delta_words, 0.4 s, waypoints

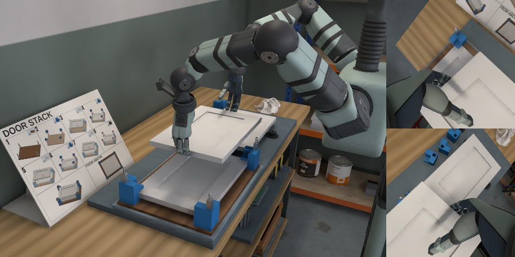R 127 490 1325, -41 69 -60, 38 72 58, 81, tips 12 -10 103, 18 89 104, 3 91 105, -10 91 102. L -7 490 1051, 25 68 69, 23 -73 64, 81, tips 13 10 103, 18 -89 104, 3 -91 105, -11 -90 102. Base. Camera 716, 1 41 91, 100 -3 0

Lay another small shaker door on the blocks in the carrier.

R left 46 down 15 near 94 tipnear 3 ccw 1 tipleft 2 close 8t500500500i499486503m499470501r499481503 L left 30 down 15 near 61 tipaway 3 cw 1 tipright 1 close 8t500500500i499511503m500530500r500519504 B500500500
